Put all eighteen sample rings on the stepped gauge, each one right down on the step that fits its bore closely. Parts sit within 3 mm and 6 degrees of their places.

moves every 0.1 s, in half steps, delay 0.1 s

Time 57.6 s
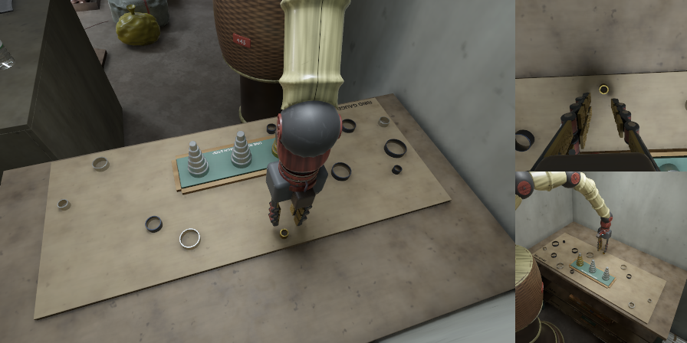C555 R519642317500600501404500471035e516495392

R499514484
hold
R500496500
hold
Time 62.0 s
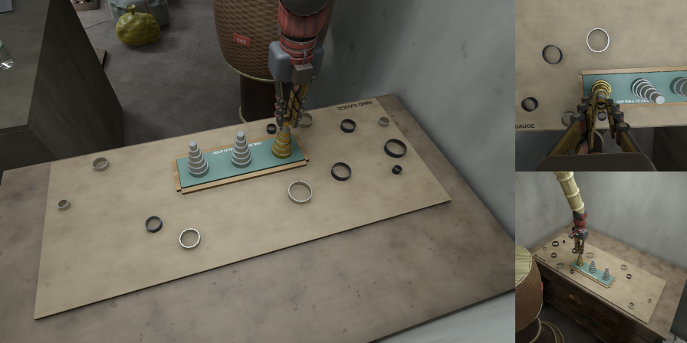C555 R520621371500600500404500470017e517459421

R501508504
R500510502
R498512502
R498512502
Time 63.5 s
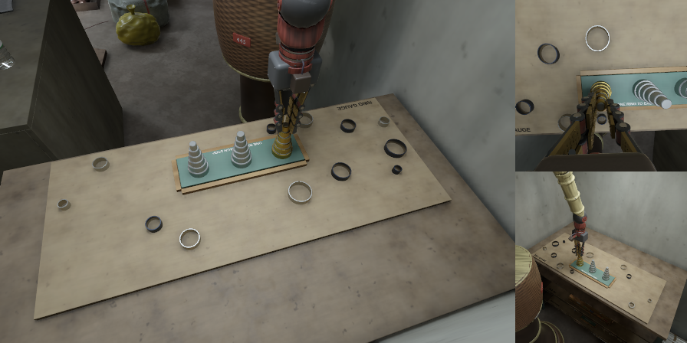C555 R520625371500600501404500470019e517462418

R501496504500500500540
R498496502500500500540
R498496502500500498533
hold
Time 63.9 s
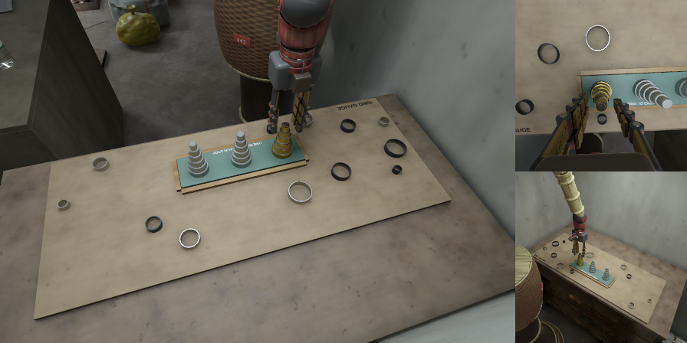C555 R520625371500600500404500470050e517462419

R498496502500500500500
hold
R500496500
R504490489
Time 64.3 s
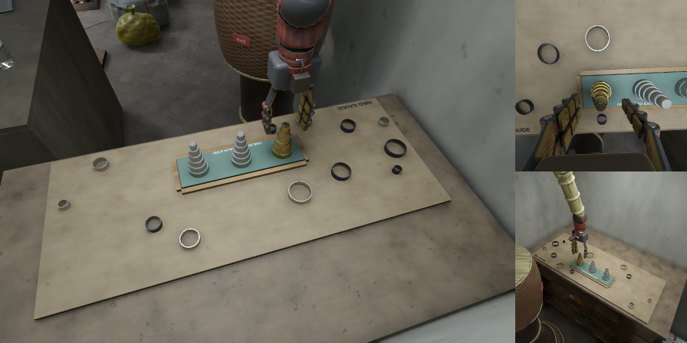C555 R520625371500600500404500470074e517462419

R510488474
R518506448
R524534427
R528556414
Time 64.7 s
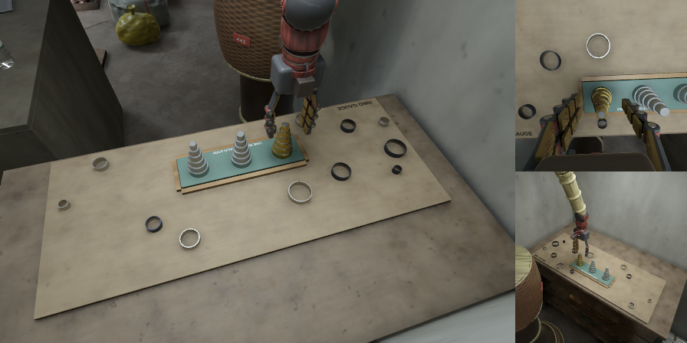C555 R522625365500600500404500470074e518464416

R528564414
R528562422
R524556435
R515542457
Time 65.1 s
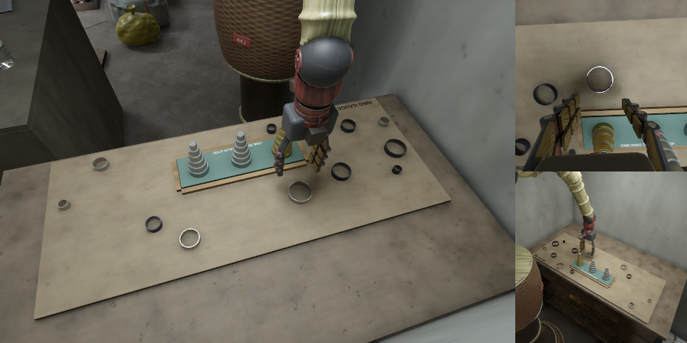C555 R528638347500600501404500471074e522480403

R508530476
R503514491
hold
hold
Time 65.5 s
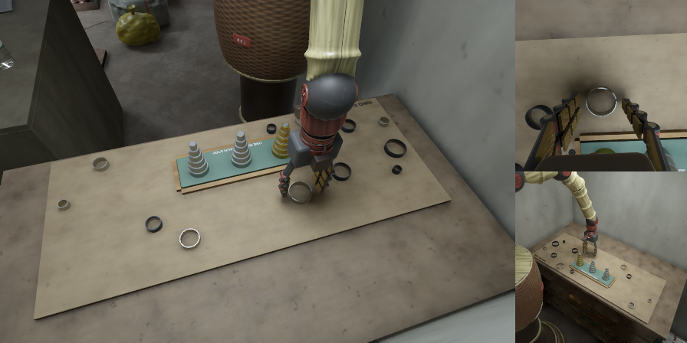C555 R530646340500600501404500470074e523488398

hold
R500508500500500500474
R500518500
R500518502
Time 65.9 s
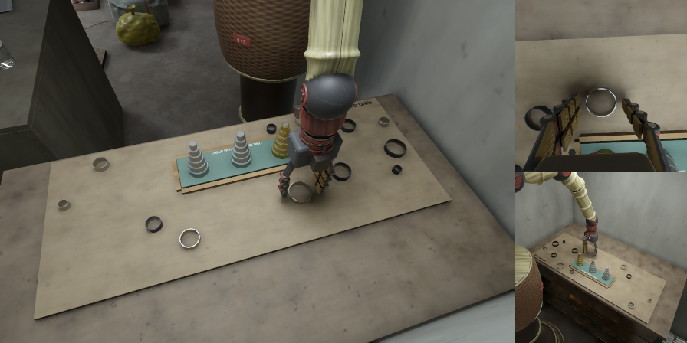C555 R530646340500600500404500470074e523489398

R498508502
R499500504
hold
hold
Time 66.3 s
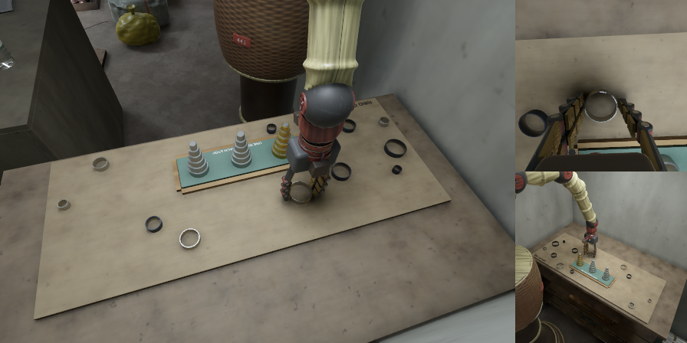C555 R530650340500600501404500470057e523492397

hold
hold
R498494502
R497476505
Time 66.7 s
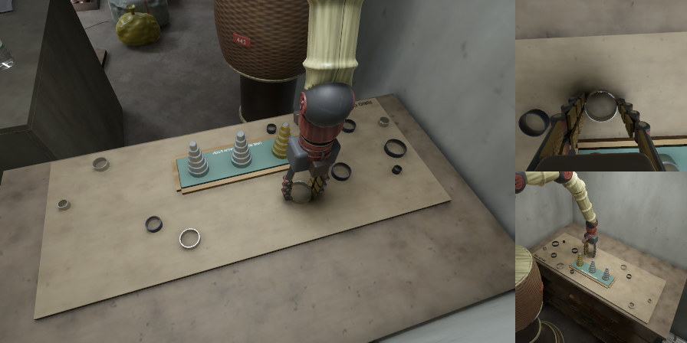C555 R530650340500600501404500470056e523492397

R491454508
R478428516
R462414527
R445412535
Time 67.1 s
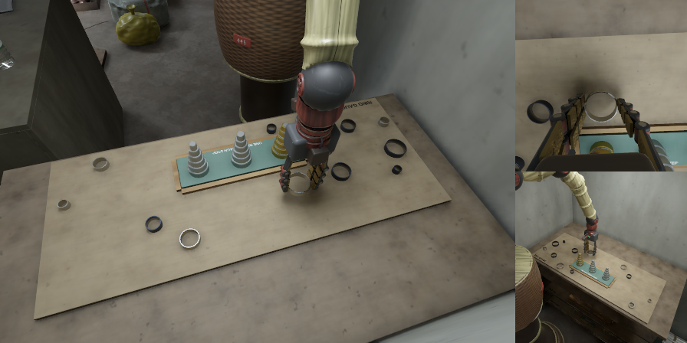C555 R527640342500600500404500470056e522485400

R436418543
R429428546
R425434547
R421440550
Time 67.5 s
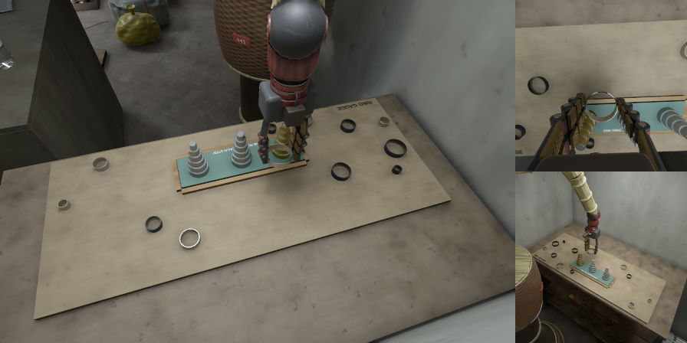C555 R514624351500600500404500470056e514469410

R421444550
R427466547
R438492541
R456534530
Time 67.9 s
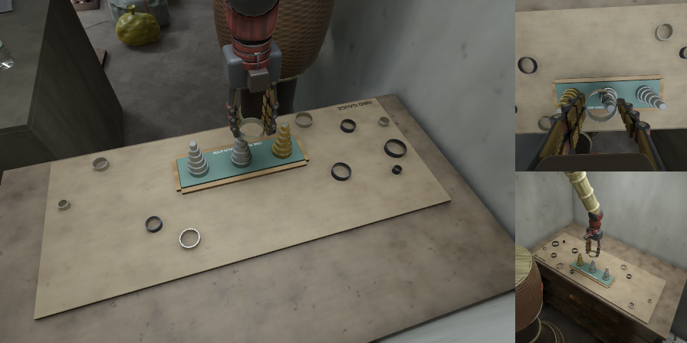C555 R499615360501600500404501470056e505459419

R474564516
R489582508
R496578503
R501560506498500500500
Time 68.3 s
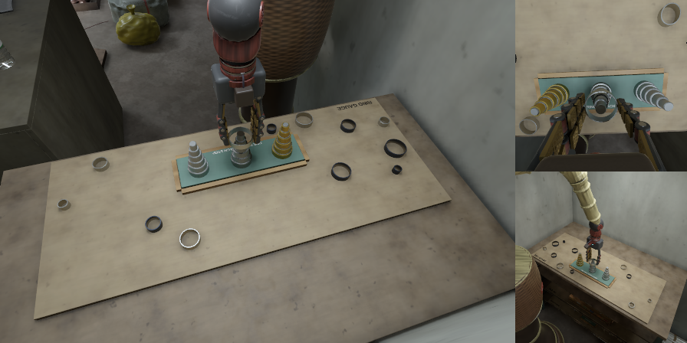C555 R494629363500600501404500470056e501466414

R501538506
R499514504
R499502504
hold
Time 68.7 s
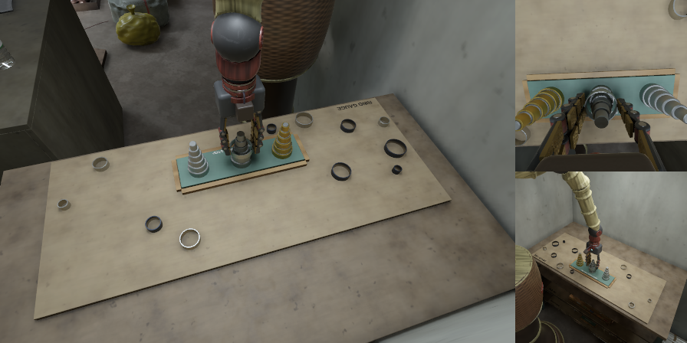C555 R494636363500600500404500470056e501473410

hold
R500510500
R500522500
R500524502
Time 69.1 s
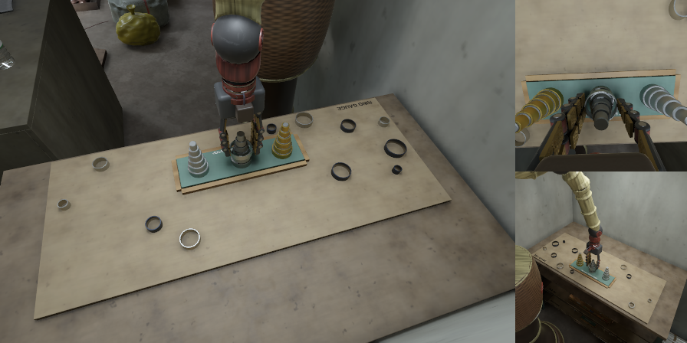C555 R494638363500600500404500470056e501474410

R500514502
R499508504
R499508504
R498506502
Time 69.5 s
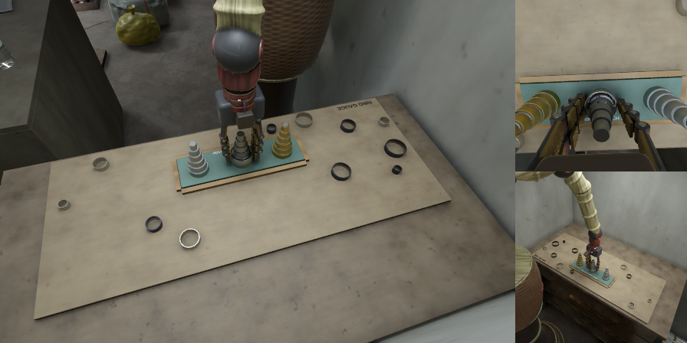C555 R494642363500600500404500470056e500477408

R500508502
R500510502
R500512502
R498510502
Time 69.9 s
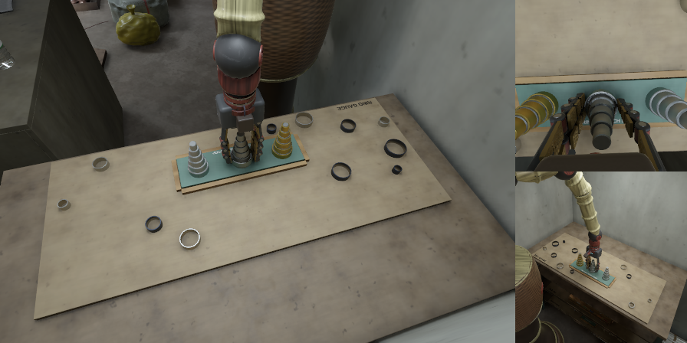C555 R494645363500600500404500470056e500479406

R498506502
R498502502
hold
hold
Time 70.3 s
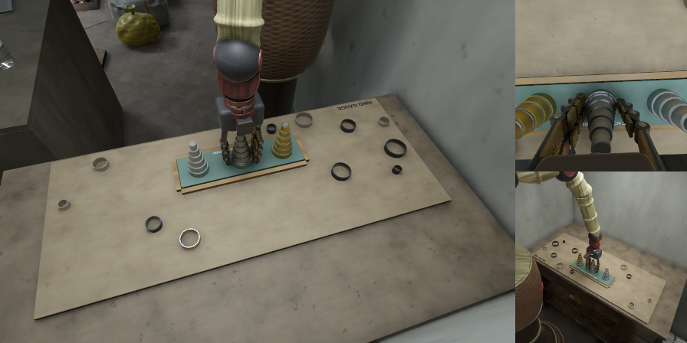C555 R494646363500600500404500470056e500481406

R501498504500500500511
hold
hold
hold
hold
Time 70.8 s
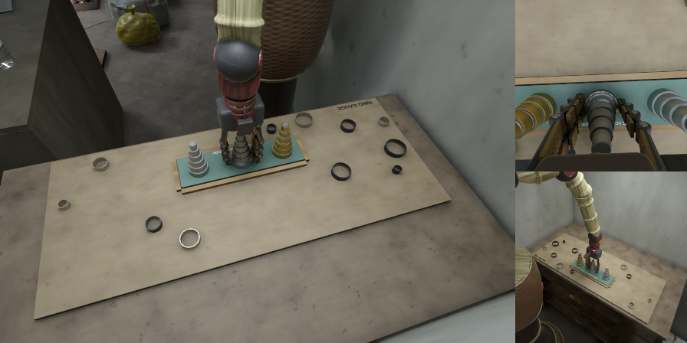C555 R494646363500600501404500470062e500481405

R498496502
R498484502
R498464502
R500434502
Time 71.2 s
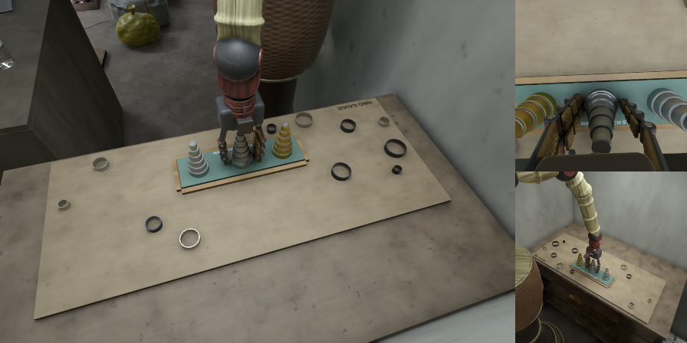C555 R494645363500600500404500470068e500481406

R501406504
R503390506
R508388511
R522406523
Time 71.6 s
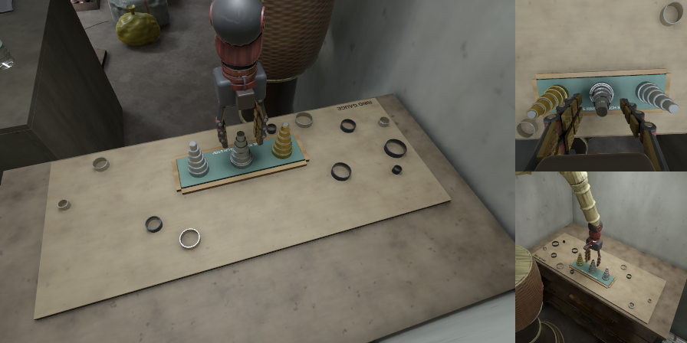C555 R495626363500600500404500470068e501467414

R539432538
R558470557
R572504567
R579526574
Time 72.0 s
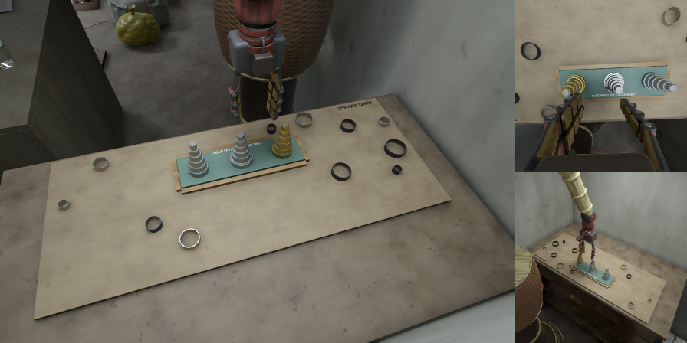C555 R504615371500600500404500471068e507455424

R581534574
R580538576
R577540574500500498500
R573548573
